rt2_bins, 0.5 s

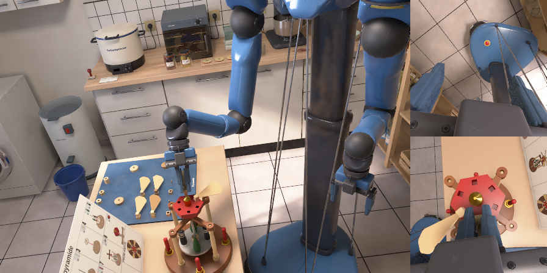R 528 -166 277, 40 39 -83, 74 -67 5, 12. L 220 235 175, 0 0 -100, 0 -100 0, 94. Base. Camera 1005 470 1008, -56 -60 -57, -65 75 -14

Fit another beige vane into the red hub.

0 126 128 121 129 126 125 255 128 128 128 128 128 128 0 128 128 128
